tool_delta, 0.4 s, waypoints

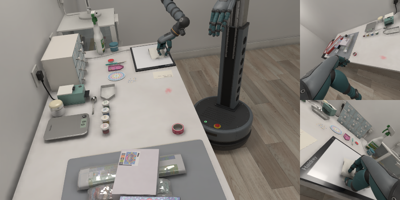R 20 694 1457, -14 99 0, -99 -14 -2, 8, tips 15 31 123, 15 64 124, 7 44 67, -10 41 60, -22 41 55. L 251 410 1065, 0 100 0, 62 0 79, 96, tips 15 12 123, 21 -106 124, 4 -106 125, -13 -107 122, -28 -104 102. Camera 1459, -5 58 82, 100 9 0

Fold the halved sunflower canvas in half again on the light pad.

R496502497482494526509t500492501i500506501m500498505r500500504l500500503 L500500500
